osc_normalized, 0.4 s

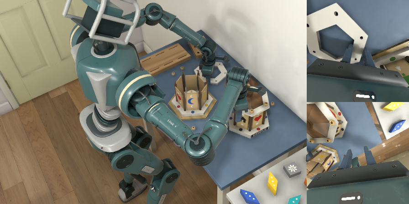R 340 -412 242, 0 0 -100, -42 -91 0, 36. L 512 -18 15, 0 0 -100, -74 -68 -1, 30. Base. Camera -323 -1111 1413, 28 61 -74, 84 -53 -12

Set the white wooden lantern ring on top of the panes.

[0.000, 0.000, 0.000, 0.000, 0.000, 0.000, 0.34, 0.001, 0.002, 0.416, 0.000, 0.000, 0.000, 0.66, 0.000, 0.000, 0.000]
